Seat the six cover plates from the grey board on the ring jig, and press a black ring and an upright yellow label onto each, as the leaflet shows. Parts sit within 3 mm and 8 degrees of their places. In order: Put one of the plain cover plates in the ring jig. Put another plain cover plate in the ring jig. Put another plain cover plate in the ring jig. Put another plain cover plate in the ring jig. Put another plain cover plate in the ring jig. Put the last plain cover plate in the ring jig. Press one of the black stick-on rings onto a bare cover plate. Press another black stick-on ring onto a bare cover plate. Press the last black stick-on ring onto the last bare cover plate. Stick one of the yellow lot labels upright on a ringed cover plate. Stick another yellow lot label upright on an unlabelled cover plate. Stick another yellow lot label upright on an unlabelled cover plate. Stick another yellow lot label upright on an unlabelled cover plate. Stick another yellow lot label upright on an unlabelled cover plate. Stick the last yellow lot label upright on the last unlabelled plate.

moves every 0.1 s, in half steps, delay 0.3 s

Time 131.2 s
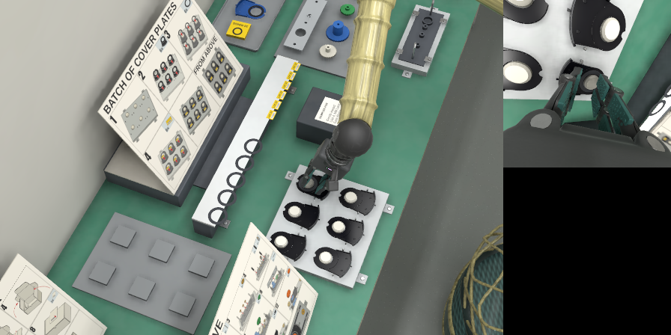C557 R520919507469594513414466538035e572813603

hold
R488498504
R479498510
R483500508
R493504503
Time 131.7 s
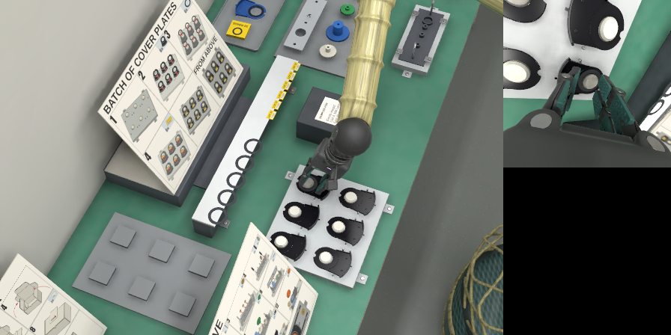C557 R520919507469594513414466537034e572813603

R501512498
R504520498
hold
R500514500
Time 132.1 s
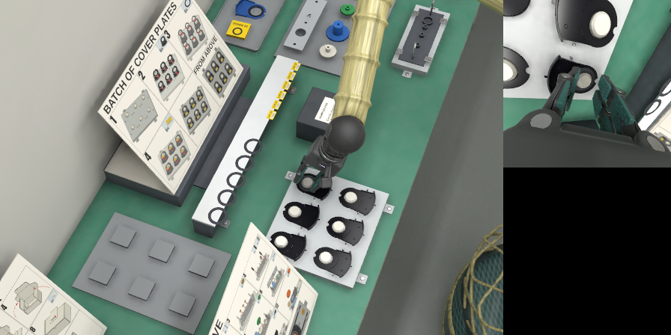C557 R516919509469594513414466537034e573814604

hold
hold
hold
R493490503
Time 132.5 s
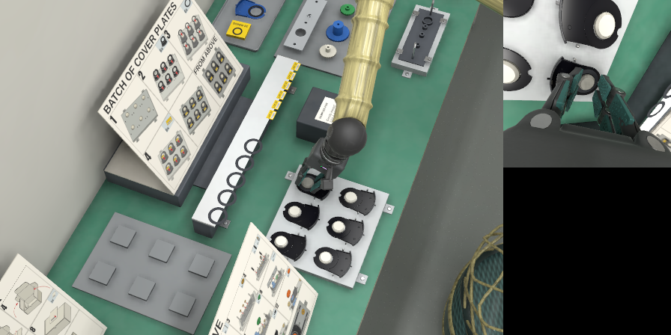C557 R517920508469594513414466537033e572814603

R489470507504500505500
R475454517512500526500
R457446530521502549500e505468489
R443444537527502562500e499472483
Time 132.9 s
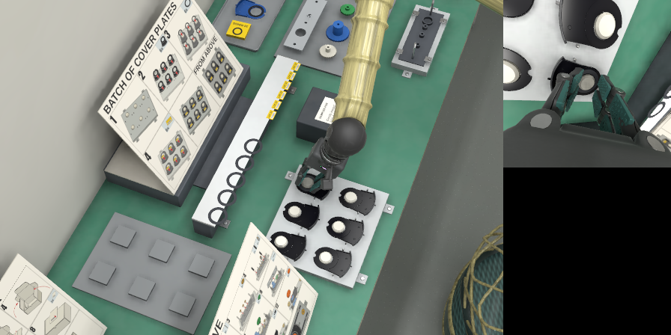C557 R517920509469594513414466537033e572814603

R437448540529500566486e493478474
R438450539529500566500e488486471
R444450536525502561500
R458460525519502545500
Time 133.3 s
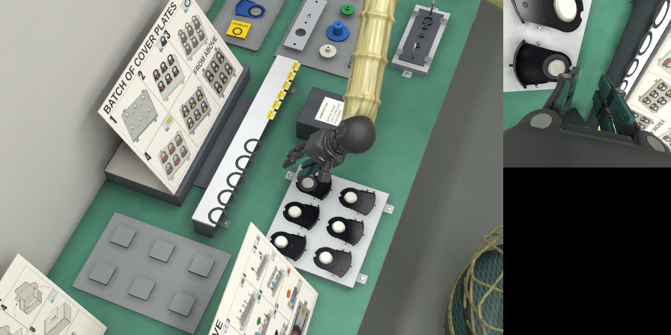C557 R508909515443578525428438531034e574807602

R473476516514500530500
R487488509508500517500
R495494504504500509500
R497496501
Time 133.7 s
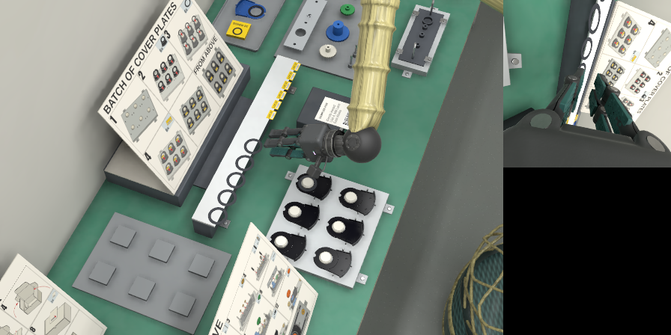C557 R496899522418543536460410518020e571805596

hold
R500500500502500501500
hold
hold
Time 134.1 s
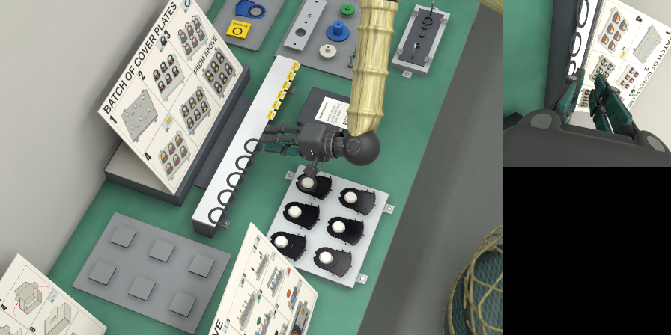C557 R494898523414535537468406514020e570805595

R500498500
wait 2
R500524500
R500546500
R494554501
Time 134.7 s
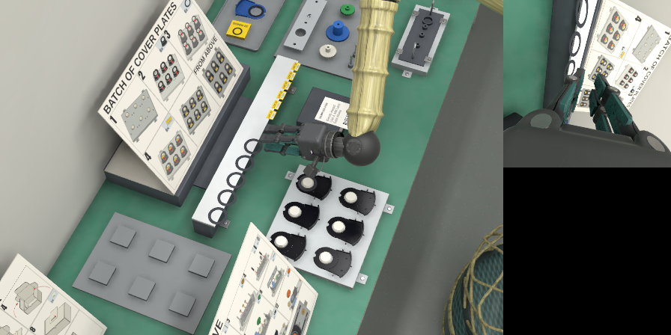C557 R494897523414534538469406514020e570805595

R490546505
R483530508
R477516509
R484504506
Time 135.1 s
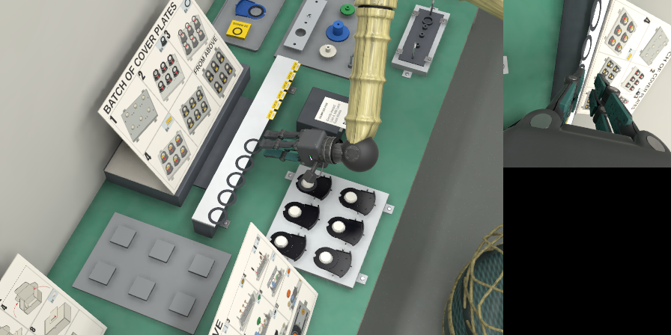C557 R494905524414534538469406514020e568810593

R493494503
R500486500
R501486498
hold
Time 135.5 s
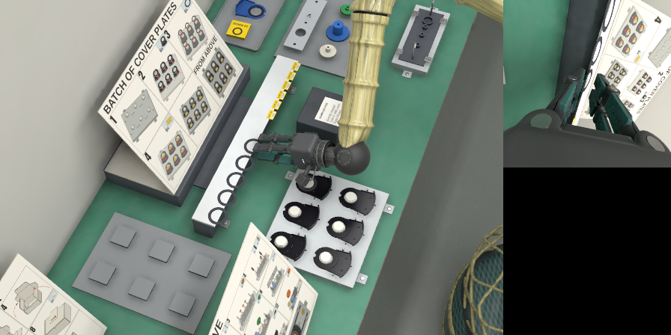C557 R490910526414534538469406514020e566813593

hold
R500500500500502500480
hold
R500498500500500500500
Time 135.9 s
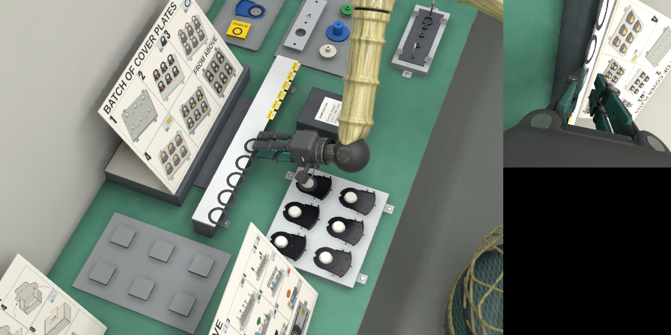C557 R490907526414534537469406514020e567811593

hold
R500500500
hold
hold
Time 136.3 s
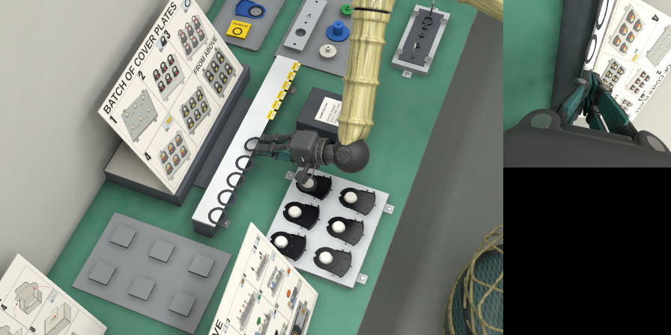C557 R490907526414534538469406514000e567811593

hold
R505488496
R514480492499500497500
R539486480497500493500
R566498464495500490500
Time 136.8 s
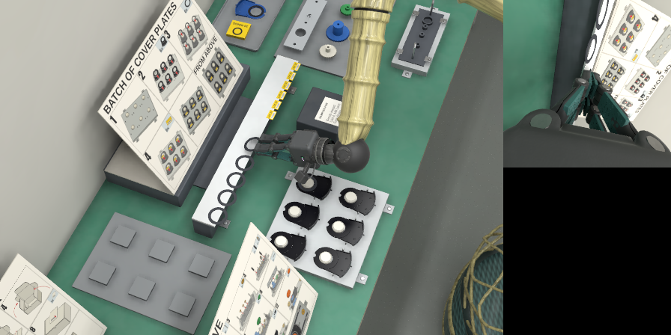C557 R490908526414534538469406514000e567811593

R585504452494500487500e495500492
R595508447494500484500
R601512445493500481500
R601516445493500481500
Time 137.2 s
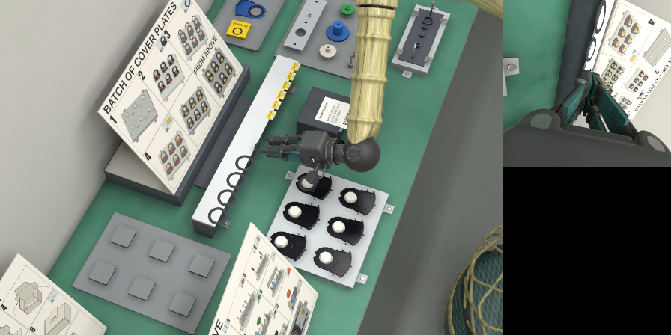C557 R498905521416539537464408516000e568809593

R603522447494500484500
R600526447494500484500
R593526450494502484500
R585524455494502484500e478528467
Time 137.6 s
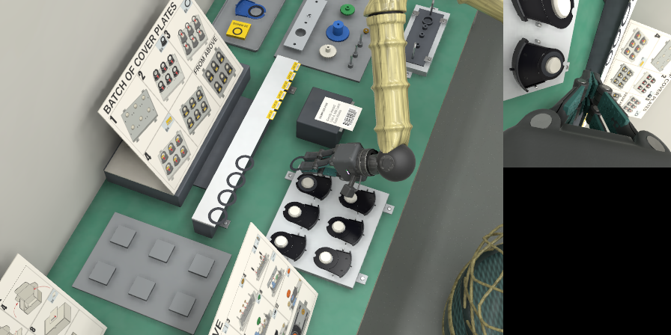C557 R519907510421551534453414521000e566809589

R564518467496500488500
R539512480498500492500
R522508488
R511504493498500499500
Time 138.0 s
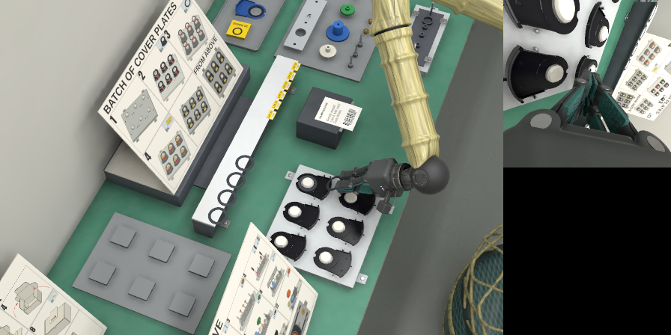C557 R540912499428561532444421525000e561814581

hold
hold
hold
hold
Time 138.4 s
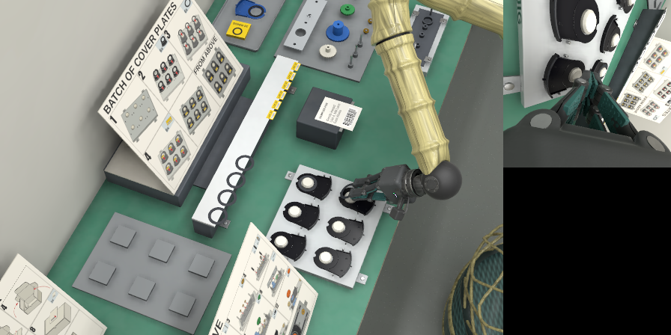C557 R545914496430564531441423526000e559816578

hold
R501508498
R500516496
R499512497
R500504500501500498510
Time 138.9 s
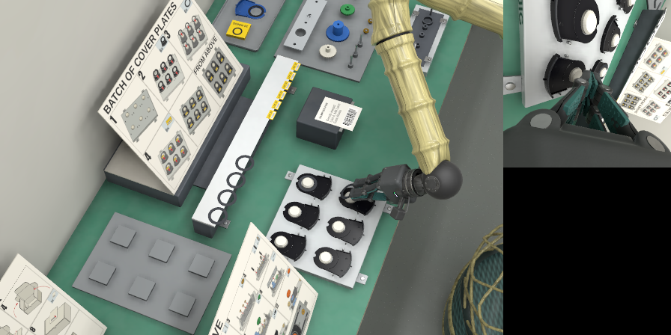C557 R545914496430564531441423526000e559816578

R500500500501500498503
hold
hold
hold
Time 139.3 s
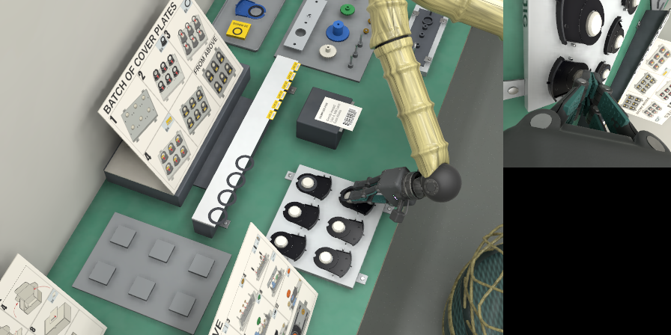C557 R545916496430564531441424526006e559817577

hold
hold
hold
R503504499493500489500
R506508499487500475500
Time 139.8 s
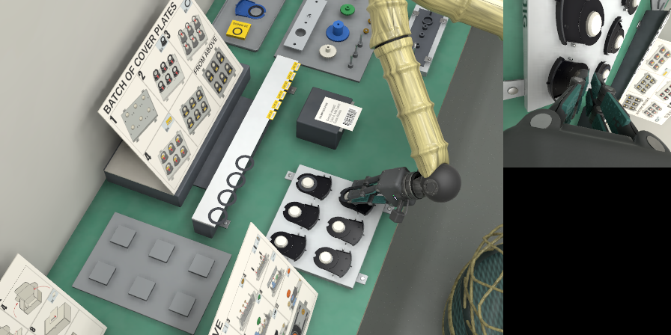C557 R545916496430564531441424526008e559817577

R504508500487500468500
R503510499485498467500
R500508496484500466500
R501508498484500466500
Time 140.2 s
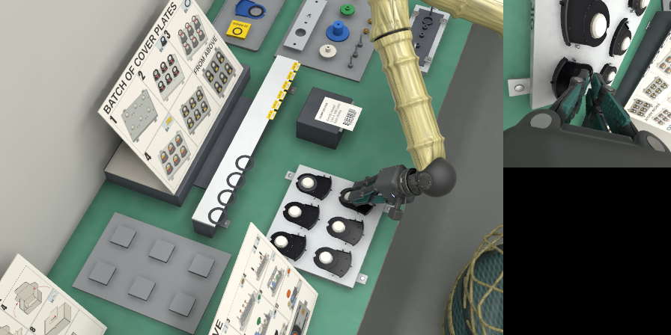C557 R546918496438574527432433530008e560817582

R500508500485500467500
R500506500488500471500e518518542
R500504500492498483500
hold
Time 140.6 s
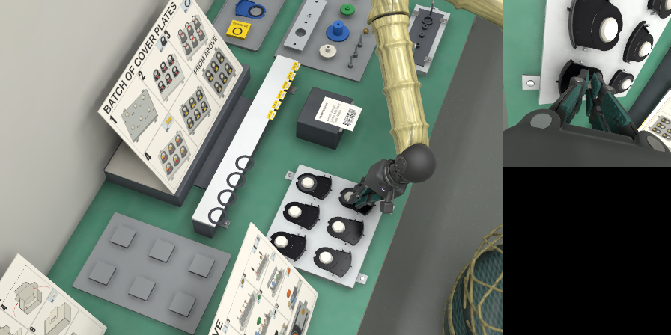C557 R546920495459589518418455536008e565819594

R504500498500500500500
R505500496
R508500495
hold
